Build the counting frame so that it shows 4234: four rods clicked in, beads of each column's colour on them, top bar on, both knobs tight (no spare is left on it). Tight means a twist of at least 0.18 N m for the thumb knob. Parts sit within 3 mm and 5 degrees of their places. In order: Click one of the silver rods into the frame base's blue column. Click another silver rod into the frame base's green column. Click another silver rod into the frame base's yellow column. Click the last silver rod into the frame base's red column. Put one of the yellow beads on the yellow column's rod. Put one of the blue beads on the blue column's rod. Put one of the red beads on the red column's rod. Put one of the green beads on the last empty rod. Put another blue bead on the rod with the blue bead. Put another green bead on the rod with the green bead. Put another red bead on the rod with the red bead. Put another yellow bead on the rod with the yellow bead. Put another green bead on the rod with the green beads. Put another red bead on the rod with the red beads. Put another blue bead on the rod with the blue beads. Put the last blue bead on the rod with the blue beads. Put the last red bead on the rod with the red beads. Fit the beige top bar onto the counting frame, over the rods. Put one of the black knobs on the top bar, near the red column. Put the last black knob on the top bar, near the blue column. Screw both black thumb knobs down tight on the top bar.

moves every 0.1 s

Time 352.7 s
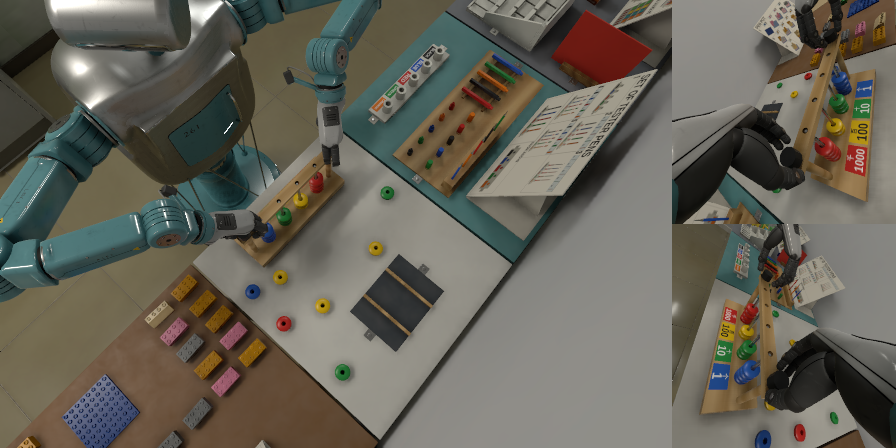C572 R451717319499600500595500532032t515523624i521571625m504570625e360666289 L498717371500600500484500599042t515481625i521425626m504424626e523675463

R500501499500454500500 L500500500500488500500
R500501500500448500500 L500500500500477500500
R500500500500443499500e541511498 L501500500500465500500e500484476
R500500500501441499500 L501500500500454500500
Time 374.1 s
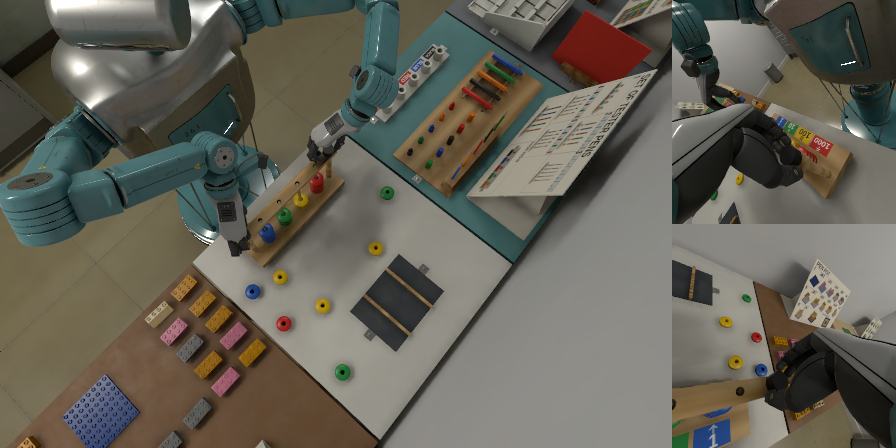C572 R451717318500600500517500401032t515523625i521570626m504570625e390641305 L498717371501600501584498554033t515477625i521429626m504430625e523672452

R500500500500450500500 L500499500499446501500
R500501500500453500500 L500500499499451500500e491481529
R500500500500457500500 L500500499499455500500
R499500500500460500500 L499499500499457500500m501500500e489474509
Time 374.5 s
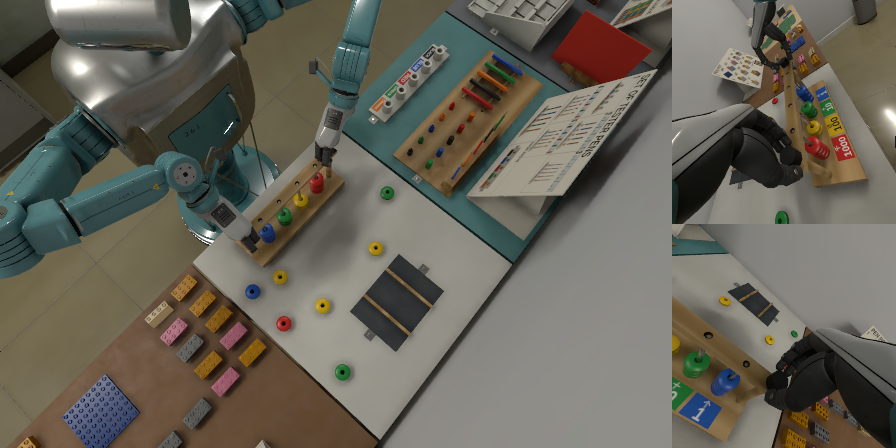C572 R451717319500600500571500430032t515523625i521570626m504571625e372649296 L498717371501600501534499594032t515477625i521429625m504430625e520664464

R500500500500460500500 L500499500500457500500
R500501500501460500500e471521491 L500499500500457500500e496484491
R500500499501460500500 L501500499500457500500
R500500500500459500500 L501500499499456500500
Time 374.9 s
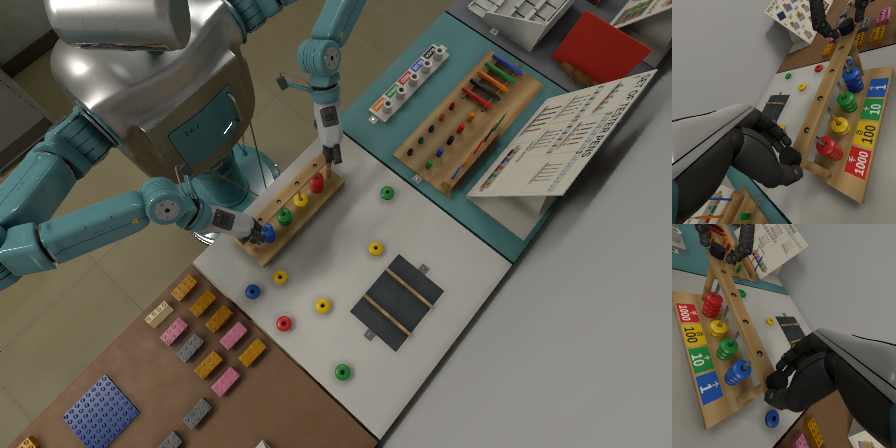C572 R451717319500600500598500481032t515523625i521570626m504571625e361658291 L497717371500600501473499596032t515477625i521429625m504430625e517657461

R500500500500458499500e494526491 L500499499499455500500
R500500499500456499500 L500500500500453500500
R499501499500454500500 L501500500500452500500
R500500500500452500500 L501500500500450500500e481479450
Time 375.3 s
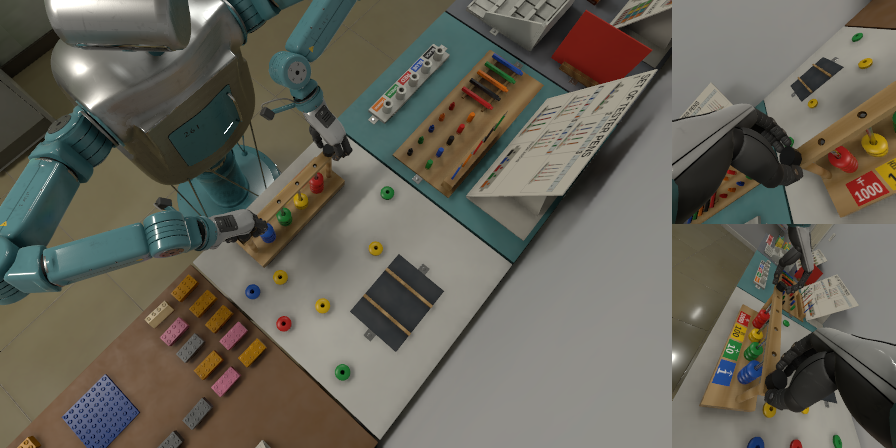C572 R451717319500600500591500542032t515523625i521570626m504571625e361668288 L498717371500600500419500559032t515477625i521429625m505430625e513648445

R500500501500449500500 L500500500500446500500
R499500500500446499500 L500500500501442499500
R499501500500444499500e546508501 L500501500501441500500e479496454
R500501500500443500500 L500501501500442500500
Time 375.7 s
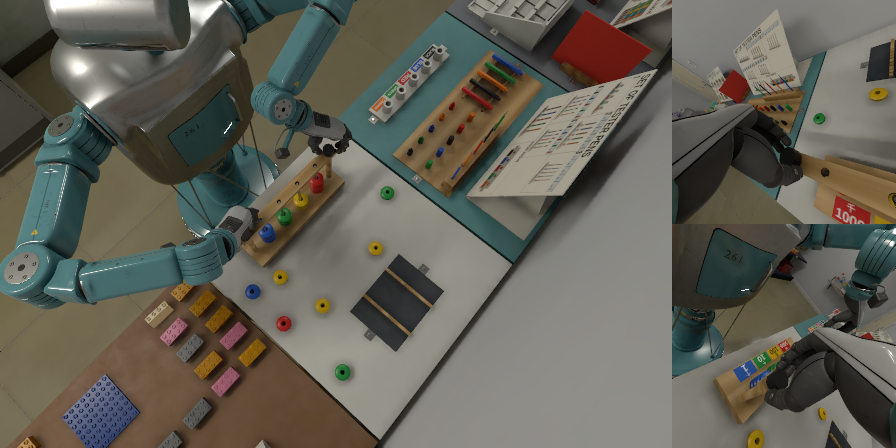C572 R450717319501600501528499596032t515523625i521570626m504571625e377673287 L498717371500600500404500472032t515477625i521429625m505430625e504643424

R500500501499443500500e552502510 L499500501500451500500e484498473
R500500500499445500500 L499500501500464500500
R500500500499453500500e539498514 L499499500500480500500
R500501500498465500500
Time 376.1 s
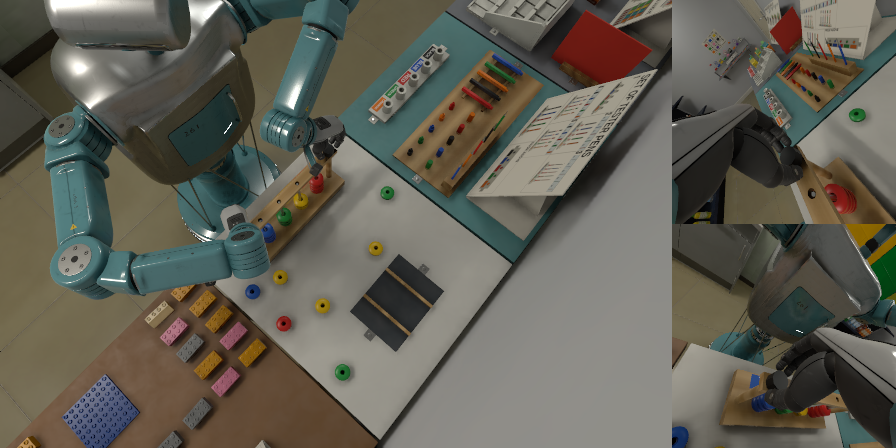C572 R450717319501600502453499588032t515523625i521570626m504571625e396674291 L498717371500600500433500426032t515477625i521429625m505430625e500643416

R500500500498480500500
L500501500
L500501500500500500500
hold
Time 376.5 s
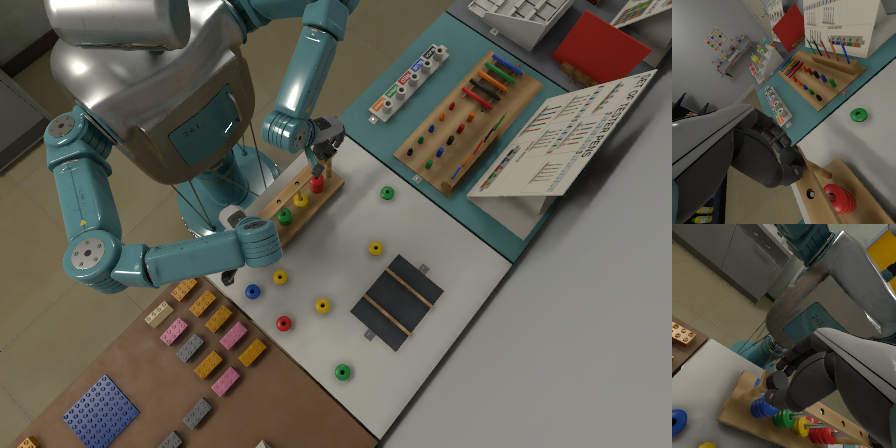C572 R450717319500600501438500579032t515523625i521570626m504571625e400674293 L498717371500600500433500426032t515477625i521429625m505430625e500643416

Rt500504500i500496500m500497500 L500500500t500496500i500503500m500502500
Rt500506500i500494500m500495500 L501499500500501500500t500494500i500505500m500504500
R500500500499501501500t500506500i500493500m500495500 Lt500494500m500504500
Rt500506500i500493500m500495500 L501500500500501500500t500499499i500505500m500504500
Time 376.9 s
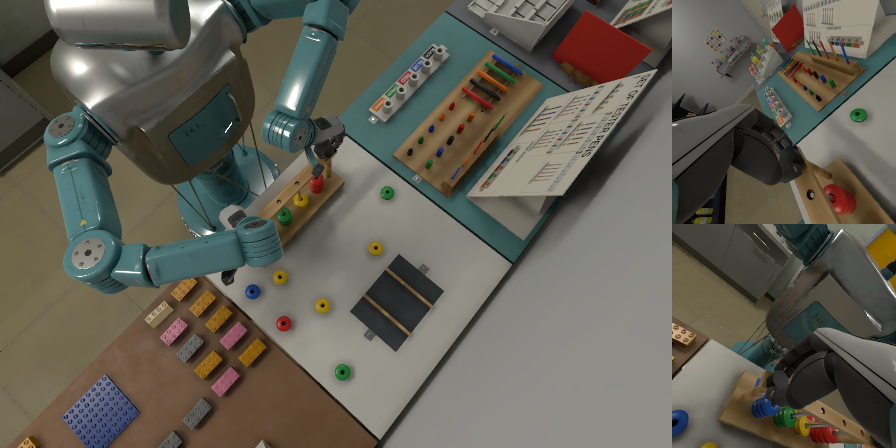C572 R450717319500600500439500579024t515527625i521565626m504566625e400674293 L498717371500600500433500426025t515473625i521434625m505433625e500643416

R501500500500502500500t500500499i500498500m500495500 L500500501500501500500i500505500m500504500
Rt500500499i500499499m500495500 L500500501500501500500i500505500m500504500
R500501500500502500500t500506498i500494498m500499499 L500500500500503500500i501500500m500504500
R500501500500507500500t500511498i499491498m500499499 L500500500500508500500t501500500i500499499m500505500
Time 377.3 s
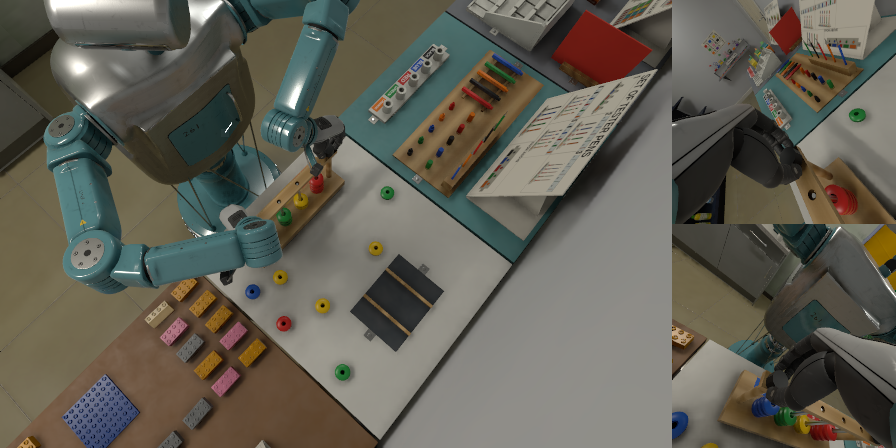C572 R450717319500600500442500581022t515527624i522563626m504564626e400674293 L498717372500600500430500429023t515475624i521436626m505438625e500643416

R500500500500515500500t500512498i499491498m500499499 L500500499500515500500t500497500i500504499m499500500
R500500500500528500500t501509498i499492498m500498499e480497492 L500500499500529500500t500492499i499507499m500500499
R501500501500540500500t502509498 L500500499500542500500t499495499i500505499m500499499
R501500501500548500500 L500500500500551500500t499495499m500501499e513496533
